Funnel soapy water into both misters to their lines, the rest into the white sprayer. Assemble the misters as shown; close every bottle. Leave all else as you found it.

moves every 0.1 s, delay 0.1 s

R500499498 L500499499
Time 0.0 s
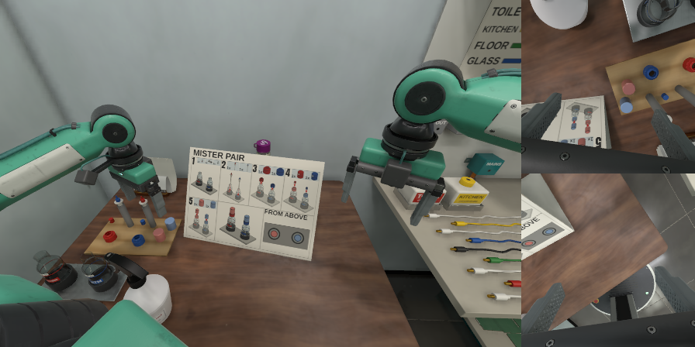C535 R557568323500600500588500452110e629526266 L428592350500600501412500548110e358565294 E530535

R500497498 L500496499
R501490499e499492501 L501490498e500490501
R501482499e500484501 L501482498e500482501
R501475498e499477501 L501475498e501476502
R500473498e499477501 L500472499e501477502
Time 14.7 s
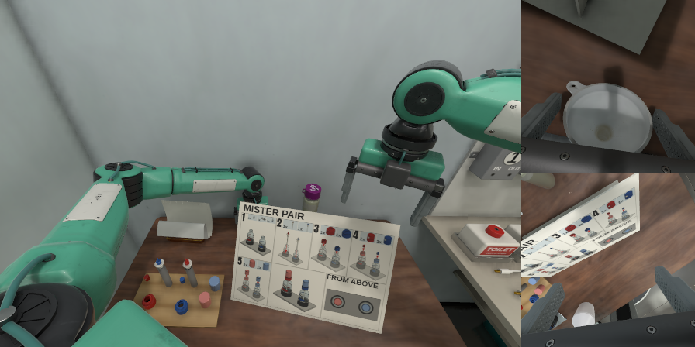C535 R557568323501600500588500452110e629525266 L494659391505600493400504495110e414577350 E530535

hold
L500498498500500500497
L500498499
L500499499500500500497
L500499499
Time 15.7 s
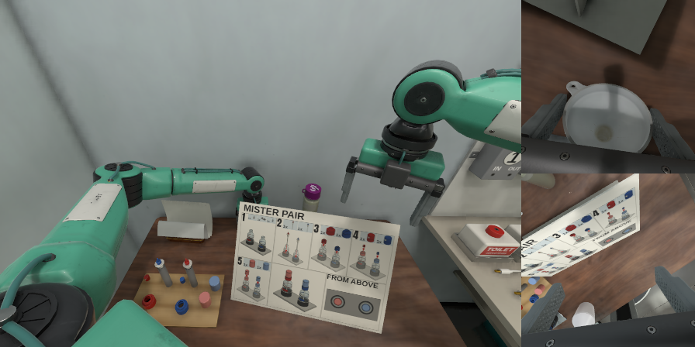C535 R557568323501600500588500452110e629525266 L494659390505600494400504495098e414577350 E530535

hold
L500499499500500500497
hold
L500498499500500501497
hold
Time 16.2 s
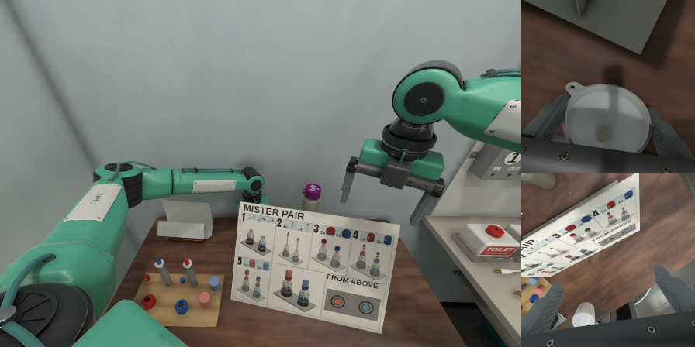C535 R557568323501600500588500452110e629525266 L494659391505600493400504495092e414577350 E530535

L501491499
L502478499500500500497
L507468499
L514467498
L521471497
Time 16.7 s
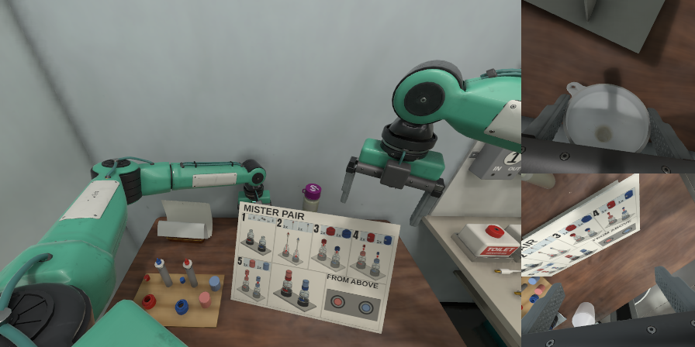C535 R557568323501600500588499452110e629525266 L496650391504600493400504495090e414574350 E530535

L525473498
L522472497e516489507
L516469495
L509467492
L504465490
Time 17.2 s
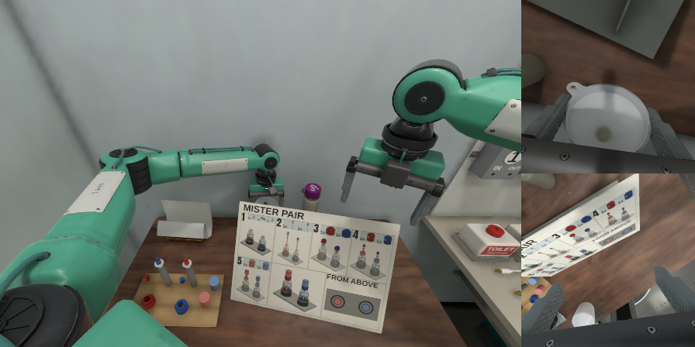C535 R557568323501600500588500452110e628525266 L506635389504600493400504495090e420569353 E530535

L499464490
L496464491
L490467490
L482470490
L474473489e476486492
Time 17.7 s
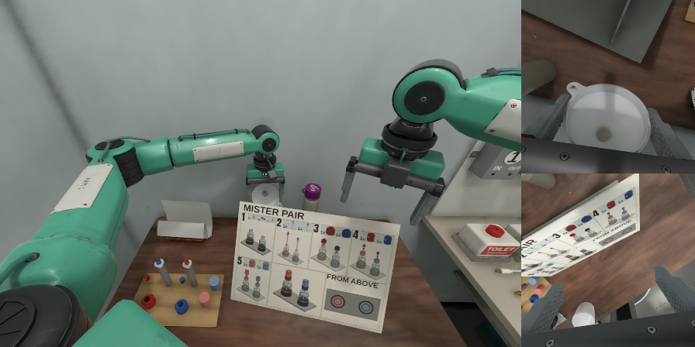C535 R557568323501600500588500452110e628525266 L504618385504600493400504495090e417563353 E530535

L469475489
L474480492
L487489495500500500500
L498497498
hold
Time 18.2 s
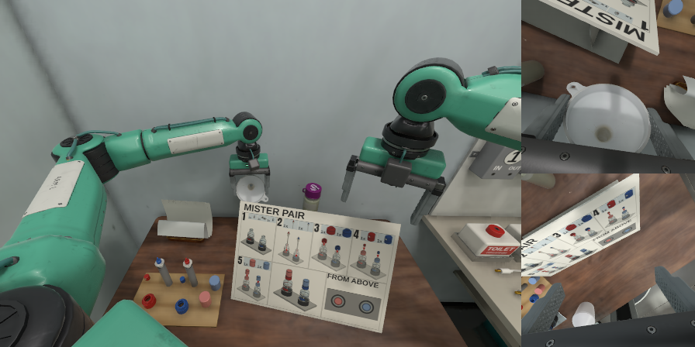C535 R557567323501600500588499452110e629525266 L493608382505600494400504495090e406557348 E530535

hold
hold
hold
hold
L500499499
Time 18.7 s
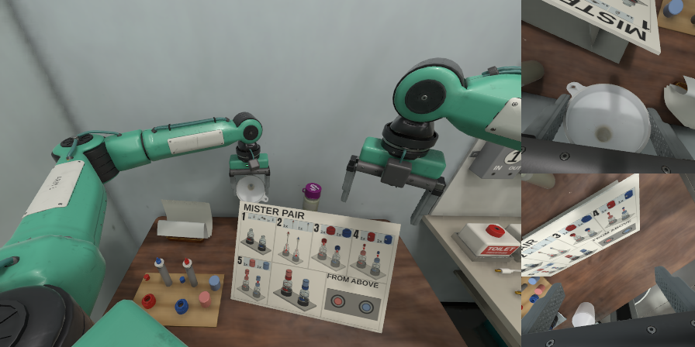C535 R557567323501600500588500452110e629525266 L493609382504600493400504495090e405557348 E530535

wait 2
B500499503
B501494512
L500498498 B503487525
B504480539
B505475550
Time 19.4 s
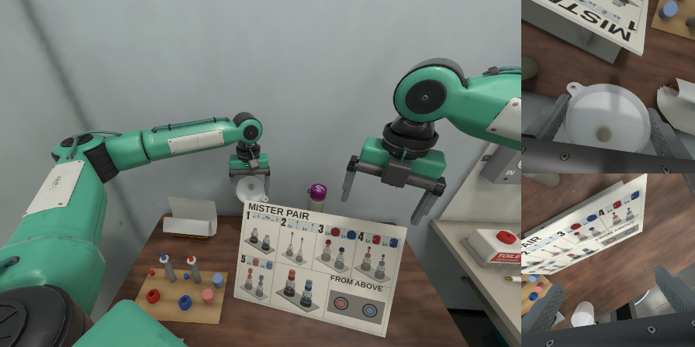C535 R557567323501600500588499452110e629525264 L493609381504600493400504495090e407557350 E530535

B507470560
B508465568
B509462575
B509461578
B510461579
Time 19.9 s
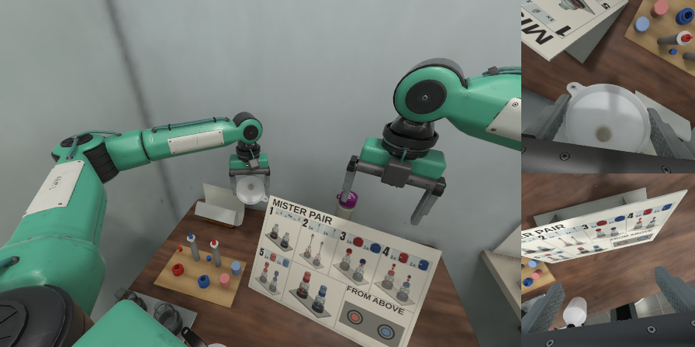C535 R557567323501600500588500452110e628525262 L493608382504600494400504495090e407557352 E530535

B509462577
B508464573
B507468566
B507472557
L500499499 B505478545
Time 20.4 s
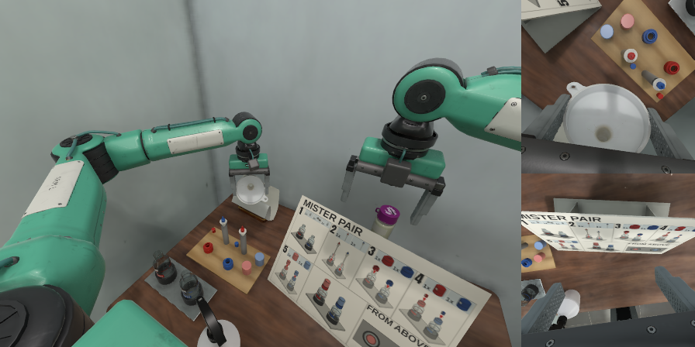C535 R557567323501600500588500452110e628525264 L493608382504600494400504495090e406557351 E530535

B503484532
B502490519
B501496509
B500500511
B500501522
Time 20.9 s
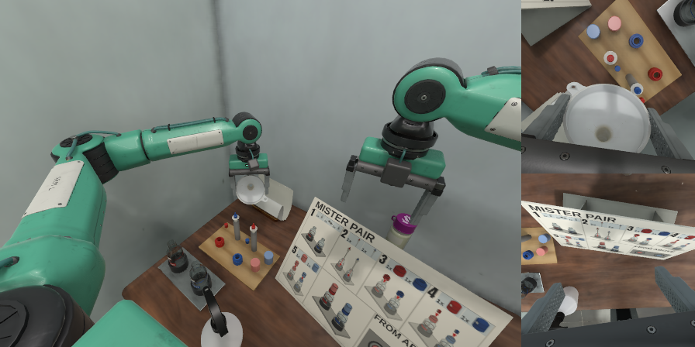C535 R557567323500600500588500452110e628525266 L493609382504600494400504495090e405558348 E530535

B500500537
B500500549
B500500559
B500500568
B500500575
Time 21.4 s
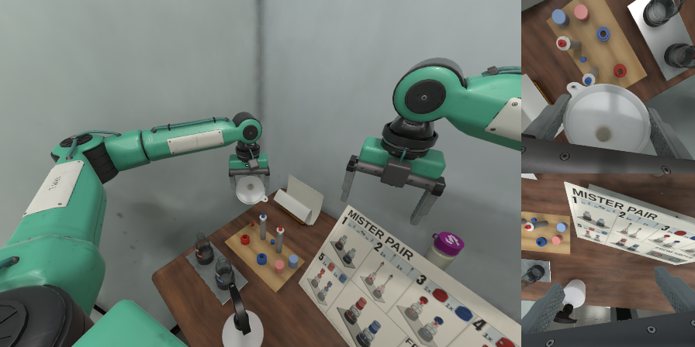C535 R557567323500600500588500452110e630525262 L493609382504600494400504495090e408557350 E530535

B500500577
B500500578
B500500576
B500500571
B500500564
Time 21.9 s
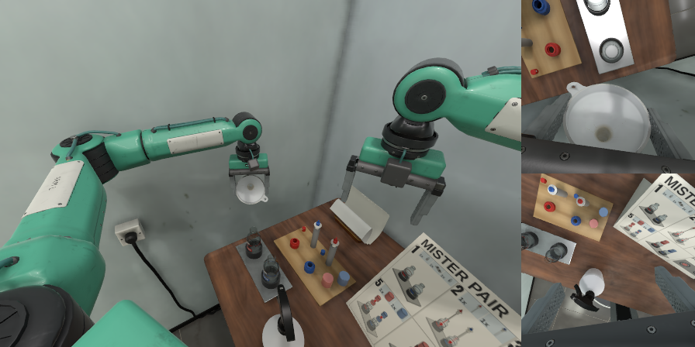C535 R557567323501600500588499452110e630525262 L493609382504600493400504495090e409557350 E530535

B500500555
B500500543
B500500530
B500500516
hold
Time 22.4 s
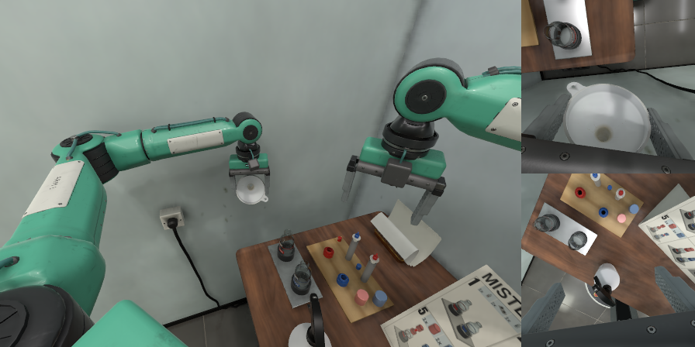C535 R557567323501600500588499452110e629525265 L493609382505600493400504495090e406557349 E530535

hold
hold
hold
hold
E490503
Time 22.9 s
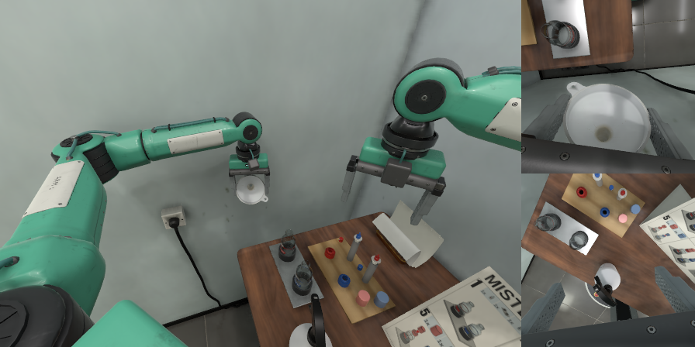C535 R557567323501600500588500452110e629525266 L493609382504600494400504495090e405557348 E530535

E466510
E433520
E399529
E377536
E369538
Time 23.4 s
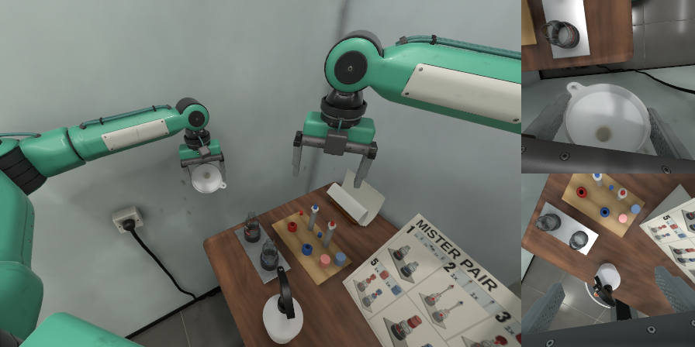C539 R527565335501600500598500479110e612523300 L450607374506600495406504467090e375556317 E514540

E378536
E403528
E440518
hold
hold
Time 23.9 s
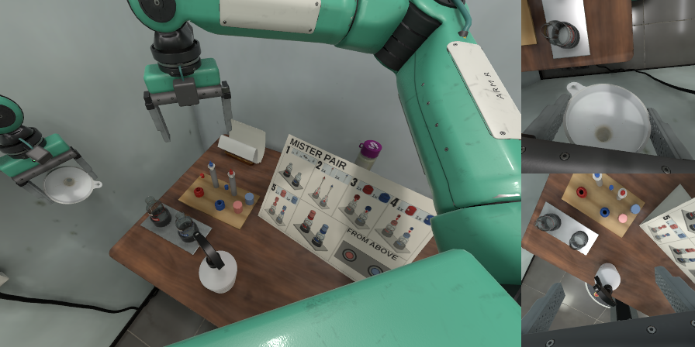C548 R469562335500600500595500531110e560520349 L383603329508600499436504424090e347552242 E483549

hold
hold
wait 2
R522505507500501500475
R543511514
R554514519500502500500
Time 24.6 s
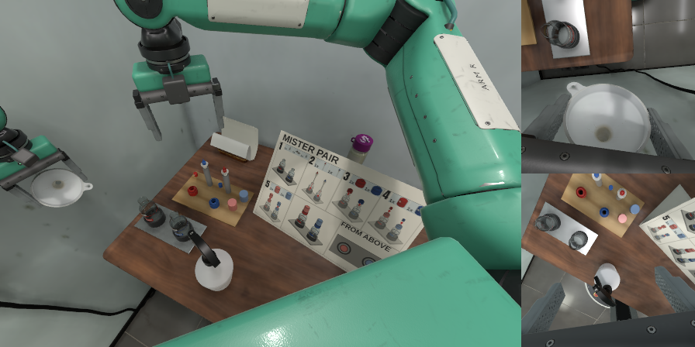C549 R469563336501600501594499533102e561520350 L381603326508600499437504422090e347552239 E482549

R553513518500502500500
R551513517500502500500e550513494
R551513517500502500500e551511490
R551513517500502500500
R552513518500502500500
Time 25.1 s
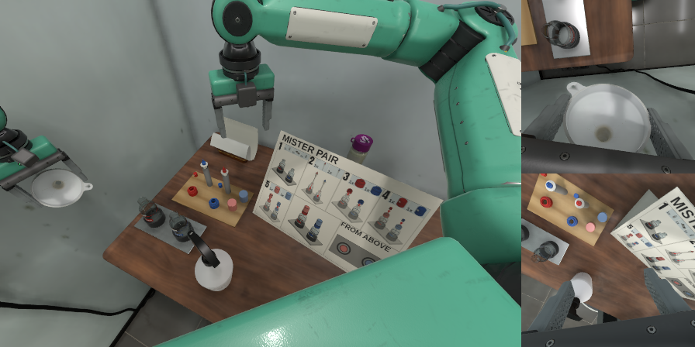C549 R496570346500600500595500530085e588528348 L380603326508600499437504422090e347552239 E482549

R552513518500502500500
R551513518
R550513517500502499500
R550513517e538512478
R551513517500502500500e537509475
